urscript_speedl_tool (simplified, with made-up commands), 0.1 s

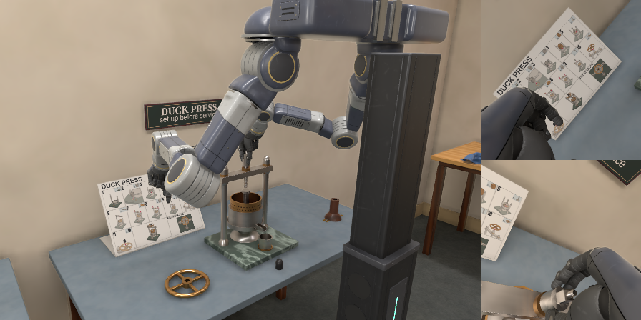R 31 390 1335, -1 100 -1, -35 0 94, 22, tips 15 28 124, 23 66 126, 5 65 125, -10 42 56, -22 42 51. L -235 453 1112, 0 100 0, 35 0 -94, 31, tips 15 -15 124, 15 -78 125, 7 -44 74, -10 -40 66, -21 -40 59. Base. Camera 740, 1 28 96, 100 -2 0

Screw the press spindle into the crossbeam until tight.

right: speedl(in_tool([0.000, 0.000, 0.000, -0.01, 0.00, 1.37]), a=5)
right: rq_move(236)
right: set_thumb([0.000, 0.000, 0.000])
right: set_index([0.000, 0.000, 0.000])
right: set_middle([0.000, 0.000, 0.000])
right: set_ring([0.000, 0.000, 0.000])
right: set_little([0.000, 0.000, 0.000])
left: speedl(in_tool([-0.005, -0.001, 0.003, 0.00, 0.00, 0.00]), a=5)
left: rq_move(172)
left: set_thumb([0.000, 0.000, 0.000])
left: set_index([0.000, 0.000, 0.000])
left: set_middle([0.000, 0.000, 0.000])
left: set_ring([0.000, 0.000, 0.000])
left: set_little([0.000, 0.000, 0.000])
set_base([0.000, 0.000, 0.00])
